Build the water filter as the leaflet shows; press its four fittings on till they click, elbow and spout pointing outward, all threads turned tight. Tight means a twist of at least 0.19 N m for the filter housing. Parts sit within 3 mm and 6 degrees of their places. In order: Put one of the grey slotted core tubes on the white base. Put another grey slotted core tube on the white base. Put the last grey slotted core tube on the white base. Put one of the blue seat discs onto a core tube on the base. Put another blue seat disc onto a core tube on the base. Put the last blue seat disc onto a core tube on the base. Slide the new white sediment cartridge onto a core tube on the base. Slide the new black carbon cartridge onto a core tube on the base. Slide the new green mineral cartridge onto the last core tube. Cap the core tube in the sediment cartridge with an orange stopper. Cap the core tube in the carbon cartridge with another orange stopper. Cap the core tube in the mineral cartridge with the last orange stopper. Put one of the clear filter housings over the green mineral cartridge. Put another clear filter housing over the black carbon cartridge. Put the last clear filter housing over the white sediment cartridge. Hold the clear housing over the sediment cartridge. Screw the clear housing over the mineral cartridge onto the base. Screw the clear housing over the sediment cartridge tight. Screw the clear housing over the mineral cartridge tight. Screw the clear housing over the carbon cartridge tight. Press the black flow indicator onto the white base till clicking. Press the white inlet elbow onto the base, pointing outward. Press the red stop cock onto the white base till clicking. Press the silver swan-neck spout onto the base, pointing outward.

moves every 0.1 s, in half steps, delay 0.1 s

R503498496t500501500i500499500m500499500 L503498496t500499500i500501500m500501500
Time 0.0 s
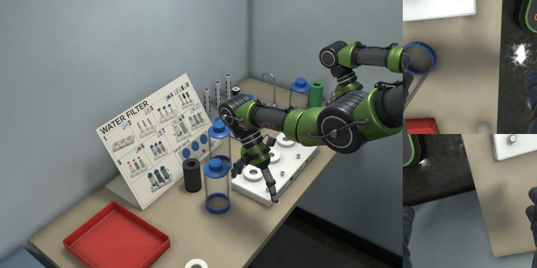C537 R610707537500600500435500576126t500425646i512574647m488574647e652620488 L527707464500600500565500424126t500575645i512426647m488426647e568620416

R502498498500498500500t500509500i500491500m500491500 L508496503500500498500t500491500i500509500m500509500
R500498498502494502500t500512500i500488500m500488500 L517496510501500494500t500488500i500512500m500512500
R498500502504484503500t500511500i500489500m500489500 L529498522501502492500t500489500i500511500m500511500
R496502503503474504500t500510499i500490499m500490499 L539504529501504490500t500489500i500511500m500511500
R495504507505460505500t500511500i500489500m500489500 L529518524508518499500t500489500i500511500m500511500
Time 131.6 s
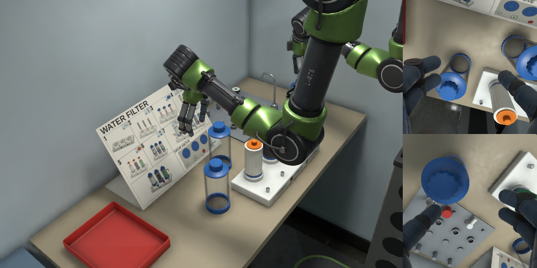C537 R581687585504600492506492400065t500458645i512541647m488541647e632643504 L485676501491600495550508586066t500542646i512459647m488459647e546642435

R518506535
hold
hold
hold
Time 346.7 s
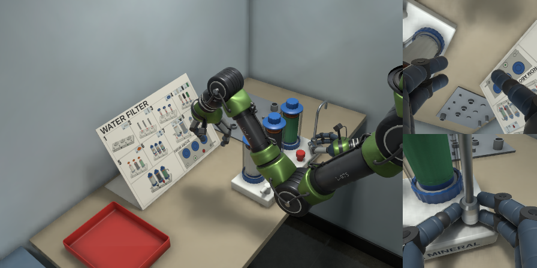C537 R588728536445536575579495561015t500484644i512516646m488515646e714704475 L498689498512598518405506530049t500534646i512467646m488468647e554696445

Rt500510496i500490496m500490496
Rt500503499i500497499m500497499
Rt500499500i500501500m500501500
Rt500498500i500502500m500502500
Rt500497500i500503500m500503500
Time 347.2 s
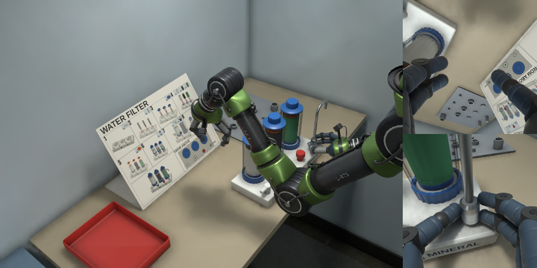C537 R588728536445536575579495561018t500482644i512518646m488517646e714704475 L498689498512598518405506530049t500534646i512467646m488468647e554696445

Rt500497500i500503500m500504500
R502500498t500497500i500503500m500503500
Ri500503500m500503500
Rt500497501m500503500
R502500498502498502500
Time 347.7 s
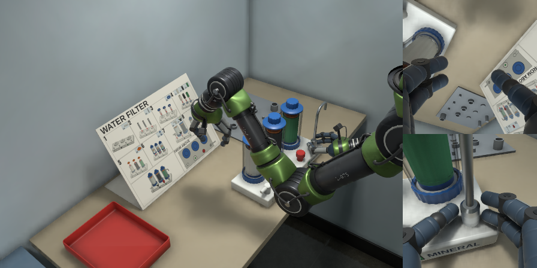C537 R588728536445536575579495561025t500478644i512521646m488521646e714704475 L498689498512598518405506530049t500534646i512467646m488468647e554696445

R502500498503494506500t500498501
R502500498507490511500i500501500
R504500499512486516500
R506498501514484520500
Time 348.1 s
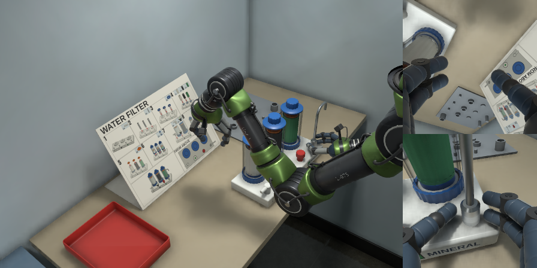C537 R588728535442533574578496563029t500476645i512523646m488523646e714703473 L498689498512598518405506530049t500534646i512467646m488468647e554696445

R506496503516482520500
R504494503512488518500
R502494500509492511500
hold
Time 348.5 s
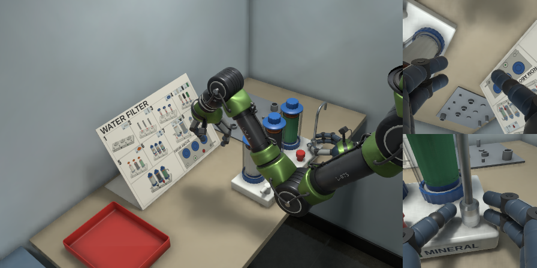C537 R588728536433522571572499569030t500476645i512523646m488523646e713702467 L498689498512598518405506530049t500534646i512467646m488468647e554696445

hold
hold
hold
Rt500503500i500498500m500498500
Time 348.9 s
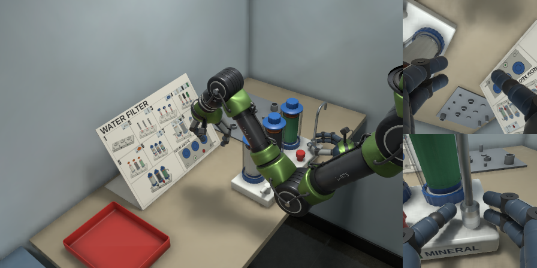C537 R588728536431520570571499570030t500476645i512523646m488523646e713702466 L498689498512598518405506530049t500534646i512467646m488468647e554696445

Rt500505500i500496500m500496500
Rt500505500
Rt500505500i500496500m500496500
Rt500505500i500496500m500496500
Rt500505500i500496500m500496500
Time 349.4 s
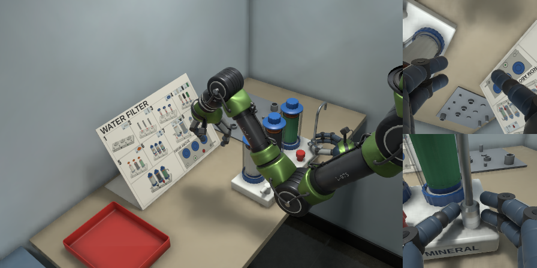C537 R588728536431520570571499570021t500481645i512519646m488519646e713702466 L498689498512598518405506530049t500534646i512467646m488468647e554696445

R502498500t500499500i500496500m500501500
Ri500496500
Ri500496500
Ri500496500
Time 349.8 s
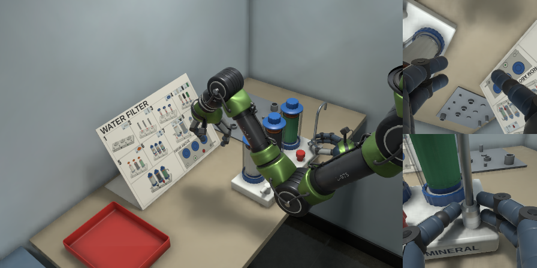C537 R588728536431520570571499570019t500481646i512515646m488519646e713702466 L498689498512598518405506530049t500534646i512467646m488468647e554696445

Rt500509497i500496499m500494499
Rt500516494i500492497m500489497
Rt500516494i500491496
Rt500517493i500488495m500489496
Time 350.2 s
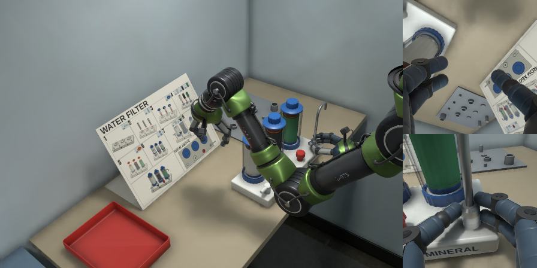C537 R588728536431520570571499570014t500484645i512513646m488517646e713702466 L498689498512598518405506530049t500534646i512467646m488468647e554696445

Rt500519491i500486493m500486494
Rt500522489i500484492m500483493
Rt500524487i500482491m500481492
Rt500527485i500480490m500479491
Rt500528485m500478491
Rt500527485i500479490
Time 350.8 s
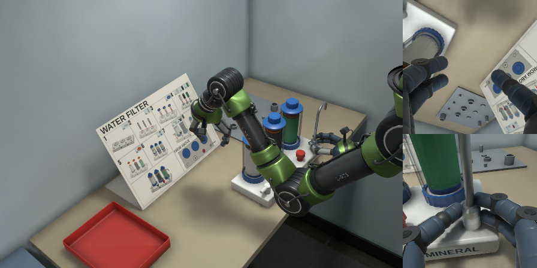C537 R588728536431519570571499570012t500485644i512512646m488517646e713702466 L498689498512598518405506530049t500534646i512467646m488468647e554696445

Rm500478490
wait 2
R502500498500504500500
R502500498500510502500
R502500498500512502500
R502500498500512502500
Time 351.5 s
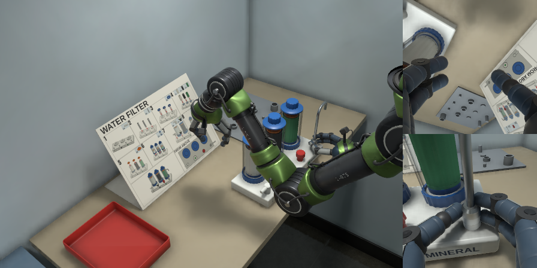C537 R588727536433519571573499569012t500485644i512512646m488517646e713702468 L498689498512598518405506530049t500534646i512467646m488468647e554696445

hold
hold
hold
hold
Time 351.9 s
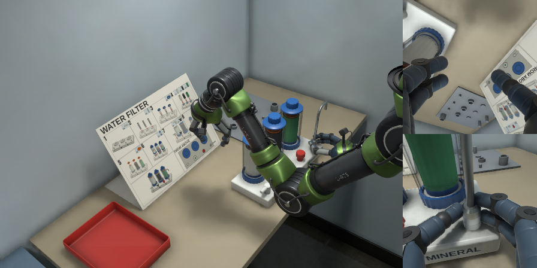C537 R588727536436519575576499565012t500485644i512512646m488517646e715702471 L498689498512598518405506530049t500534646i512467646m488468647e554696445

hold
R504502499498506498500
R502500498498512500500
R502502498498514500500
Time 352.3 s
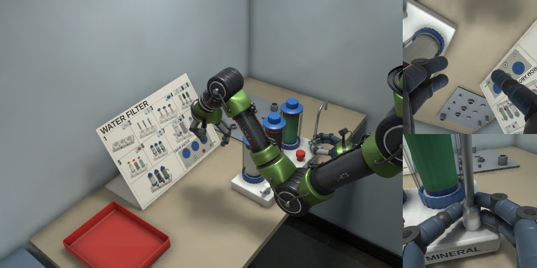C537 R588727536437519575577499564012t500485644i512512646m488517646e715702471 L498689498512598518405506530049t500534646i512467646m488468647e554696445

R502500498500514502500
R502498498
hold
hold
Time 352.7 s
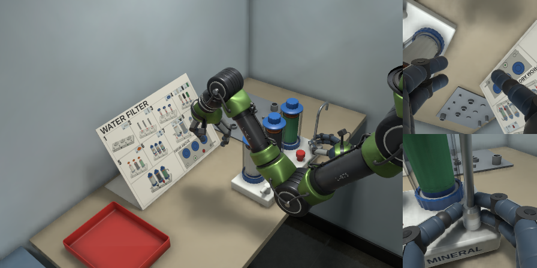C537 R588727536442519579580499559012t500485644i512512646m488517646e716703476 L498689498512598518405506530049t500534646i512467646m488468647e554696445

Rt500526486i500479489
hold
hold
R504502499
R504502499500498500500
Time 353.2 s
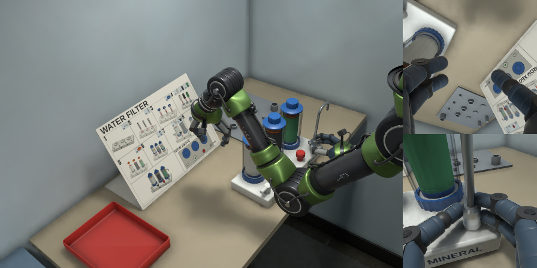C537 R588727536442519579581499559012t500485644i512512645m488517646e716703476 L498689498512598518405506530049t500534646i512467646m488468647e554696445

R504504499
R504508499
R504510499
R504512499
